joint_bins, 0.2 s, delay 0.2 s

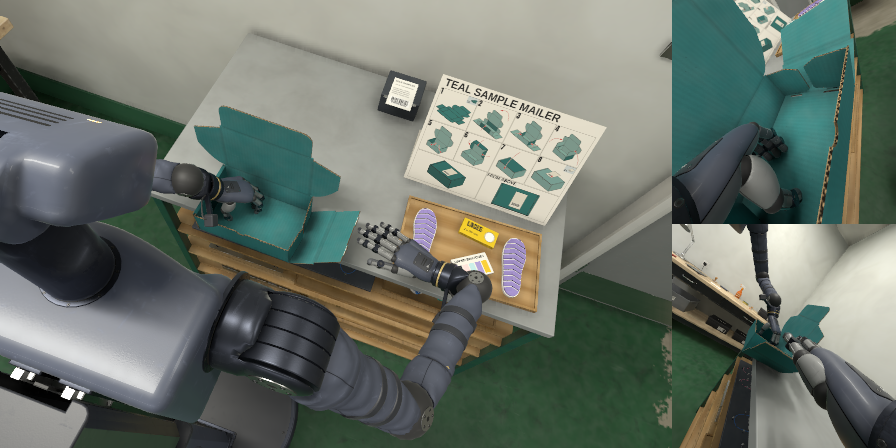R joints -2 39 8 75 110 -91 -97, 398 -334 901, 11 55 -83, 19 81 56, 29, tips 56 104 74, 27 143 97, 4 153 102, -17 145 97, -40 123 85. L joints 44 37 -85 103 28 -43 34, 437 47 837, 0 0 -100, -68 73 0, 54, tips 14 -10 124, 21 -80 125, 4 -79 125, -13 -81 122, -27 -82 109. Torso joints 816. Base. Camera -39 -268 1856, 46 7 -88, 32 -94 10

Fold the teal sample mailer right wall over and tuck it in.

130 128 127 127 127 128 128 78 128 128 128 128 128 128 128 128 128 128 128 128 128 128 128 129 128 128 126 130 129 127 105 128 128 128 128 128 128 128 128 128 128 128 128 128 128 128 128 128 128 128
